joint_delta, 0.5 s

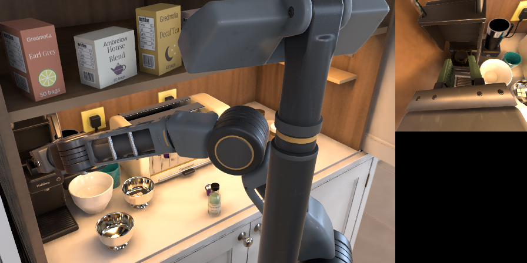R joints -62 29 82 104 -26 86, 436 549 252, 75 52 -41, 57 -82 2, 31. Torso joints 521. Camera -387 348 732, 86 -19 -48, -21 -98 0

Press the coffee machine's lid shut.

R505442559458499273488
